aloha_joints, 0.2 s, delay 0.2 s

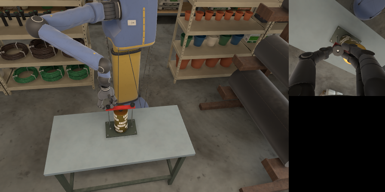R joints 108 58 -121 113 -73 3 37, 670 -411 303, -1 0 -100, -27 96 0, 23, tips 0 -22 176, 15 22 177, -15 24 178. Torso joints 927. Base. Camera 1536 -563 1345, -61 31 -73, 37 93 8
[1.883, 1.020, -2.106, 1.975, -1.267, 0.044, 0.641, 0.15, 0.000, -0.022, 0.176, 0.015, 0.022, 0.177, -0.015, 0.024, 0.178, 0.927, 0.000, 0.000, 0.000]

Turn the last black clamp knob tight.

[1.849, 1.027, -2.056, 1.977, -1.301, 0.031, 1.404, 0.06, 0.000, 0.001, 0.165, 0.015, 0.005, 0.171, -0.015, 0.004, 0.171, 0.927, 0.000, 0.000, 0.000]
